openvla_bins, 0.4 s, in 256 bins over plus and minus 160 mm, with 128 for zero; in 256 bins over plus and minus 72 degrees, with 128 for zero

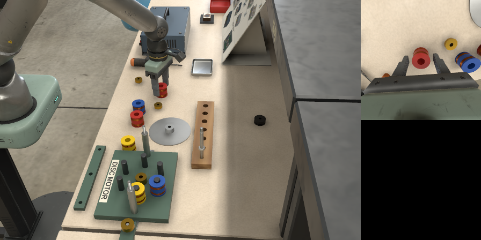R -67 -114 1323, 4 77 64, -43 59 -69, 60. Camera 782, -4 -77 -64

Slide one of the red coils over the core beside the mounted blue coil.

128 128 128 128 128 128 3
